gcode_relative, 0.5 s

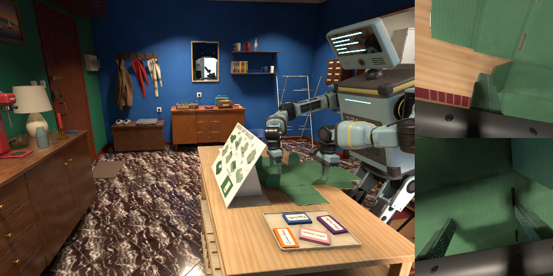R 512 -66 836, -16 0 -99, 0 -100 0, 96. L 385 171 888, 0 1 -100, 0 -100 -1, 0. Base. Camera 1020 1053 1351, -11 -96 -28, -99 11 -1

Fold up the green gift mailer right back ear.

T1 G91 G1 X0.0 Y0.0 Z0.0 A0.0 B0.0 C0.0 S95.6
T2 G91 G1 X0.3 Y-47.7 Z-3.8
